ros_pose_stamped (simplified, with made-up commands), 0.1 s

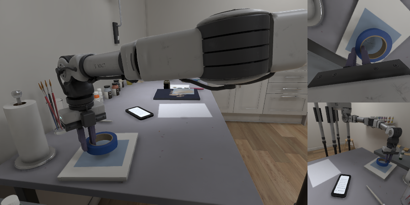R 869 -237 60, 1 -1 -100, -85 -52 -1, 15. Camera 748 239 343, -15 -93 -33, -98 17 -4
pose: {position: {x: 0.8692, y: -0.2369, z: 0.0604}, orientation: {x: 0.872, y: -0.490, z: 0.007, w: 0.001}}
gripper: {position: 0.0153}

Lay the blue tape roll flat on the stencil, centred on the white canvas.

pose: {position: {x: 0.8680, y: -0.2377, z: 0.0554}, orientation: {x: 0.872, y: -0.490, z: 0.006, w: 0.001}}
gripper: {position: 0.0000}
